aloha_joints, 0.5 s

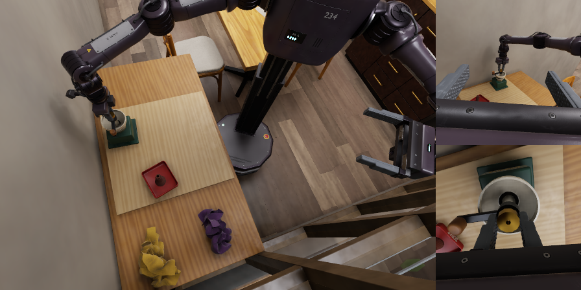R joints 67 60 -79 26 -75 4 -59, 439 -658 1014, 0 0 -100, -92 -40 0, 30. L joints 73 52 -46 84 -64 60 -122, 529 120 1462, -12 -99 -7, -99 12 7, 110. Torso joints 930. Base. Camera 818 -190 1852, -41 0 -91, -24 97 11
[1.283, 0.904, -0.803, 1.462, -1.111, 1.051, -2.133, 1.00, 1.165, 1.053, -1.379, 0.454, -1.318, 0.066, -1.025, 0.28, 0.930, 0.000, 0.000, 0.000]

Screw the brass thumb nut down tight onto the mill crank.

[1.282, 0.903, -0.801, 1.464, -1.111, 1.049, -2.131, 1.00, 1.091, 1.034, -1.126, 0.392, -1.354, -0.108, -0.029, 0.00, 0.930, 0.000, 0.000, 0.000]
